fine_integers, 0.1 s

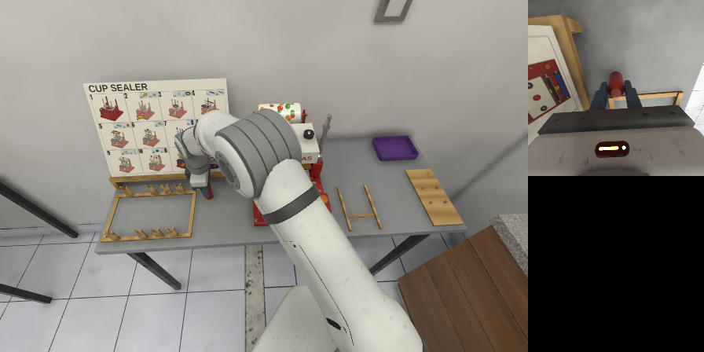R 235 620 47, 0 1 -100, -77 -64 0, 30. Base. Head 36 53. Camera -17 194 736, 48 35 -80, 59 -81 0
23504,62028,4728,-28381,13348,78,2952,0,0,0,6332,9327

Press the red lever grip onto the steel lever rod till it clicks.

23504,62029,4698,-28373,13344,79,1615,-22,-2,4,6327,9326
